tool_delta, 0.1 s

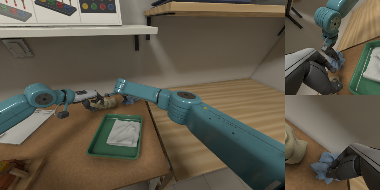R -116 431 509, 0 99 13, -4 -13 99, 0, tips 13 43 125, 16 53 126, 6 45 63. L -231 356 359, 16 97 21, -59 26 -76, 15, tips 15 -26 124, 15 -68 125, 6 -44 74. Base. Head -12 38. Camera 499, 0 62 79, 100 0 0

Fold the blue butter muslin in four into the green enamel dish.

R499501494499500500500t507532484i507466482m500500500 L500500500500500500501t500500500i500500500m500500500 E499500
